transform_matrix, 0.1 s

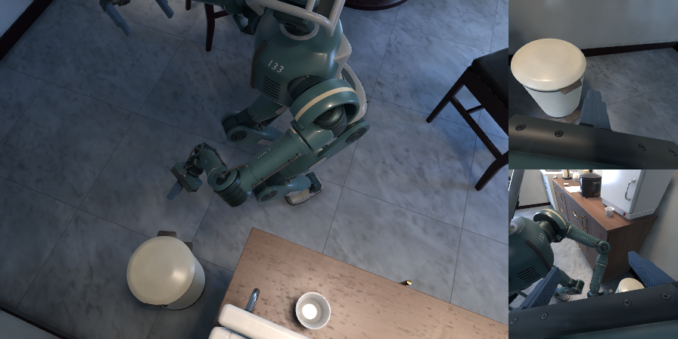R 386 -92 1089, -28 87 -40, 89 39 23, 110. L 519 89 493, 79 25 -55, 29 -96 -1, 0. Camera 425 610 1707, -17 -37 -91, -92 40 0
right matrix: -0.357 0.892 -0.277 0.386 0.298 0.390 0.872 -0.092 0.885 0.229 -0.405 1.089; gripper: 0.110
left matrix: 0.532 0.293 0.794 0.519 0.156 -0.956 0.248 0.089 0.832 -0.008 -0.555 0.493; gripper: 0.000

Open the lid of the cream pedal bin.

right matrix: -0.357 0.892 -0.277 0.386 0.297 0.390 0.872 -0.092 0.885 0.229 -0.404 1.089
left matrix: 0.512 0.415 0.752 0.517 0.238 -0.910 0.340 0.117 0.825 0.005 -0.565 0.447
